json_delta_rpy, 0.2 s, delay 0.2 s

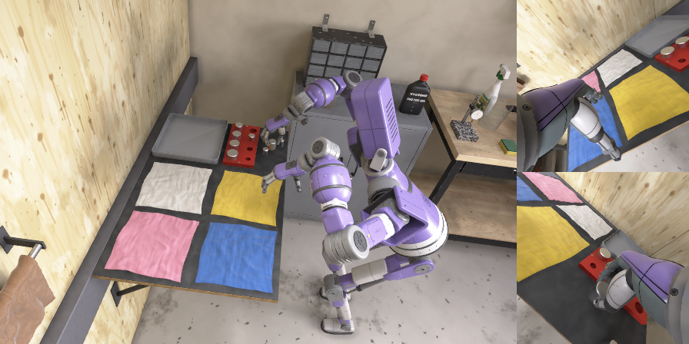R 499 -230 992, 0 0 -100, 98 19 0, 25, tips 15 26 124, 24 66 125, 6 67 125, -10 42 56. L 455 140 1096, 0 0 -100, -100 0 0, 96, tips 15 12 123, 21 -106 124, 4 -106 125, -13 -107 122. Base. Camera 543 1015 1980, 0 -73 -69, -99 -9 9

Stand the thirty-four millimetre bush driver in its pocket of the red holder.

{"right": {"position": {"x": 20.7, "y": -35.7, "z": -0.2}, "rotation": {"roll": -0.3, "pitch": -0.2, "yaw": -2.4}, "grip": 0.11}}
